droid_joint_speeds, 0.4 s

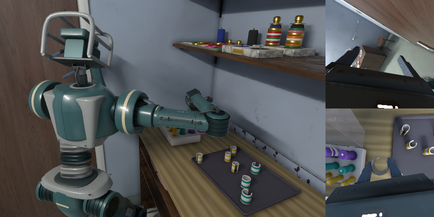R joints 83 93 -82 124 -112 81 66, 397 -451 163, 36 -24 -90, -55 -83 0, 44. L joints 67 -16 0 115 44 110 108, 243 329 451, -49 75 -44, 45 -22 -87, 110. Torso joints 348. Base. Camera -659 -573 667, 88 30 -36, 32 -95 1

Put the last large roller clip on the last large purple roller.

[-0.01, -0.91, 0.06, -0.54, -0.16, 0.50, 0.85, 0.64, 0.00, 0.00, 0.00, 0.00, 0.00, 0.00, 0.00, 0.00, 0.000, 0.000, 0.000, 0.000]
